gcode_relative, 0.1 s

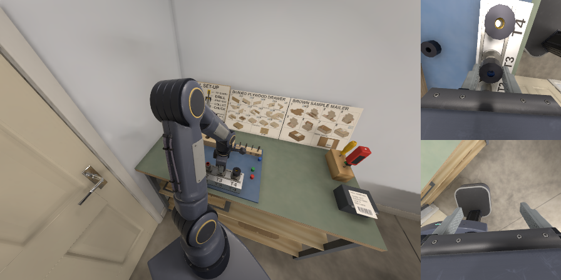R 391 -278 1197, 0 0 -100, 0 -100 0, 110. L 319 369 977, 0 0 -100, -78 -63 0, 41. Base. Head 54 45. Camera 21 66 1597, 42 57 -71, 80 -59 0

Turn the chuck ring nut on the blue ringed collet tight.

T2 G91 G1 X-0.1 Y-0.1 Z0.0 A0.4 B-0.3 C-12.1 S31.4
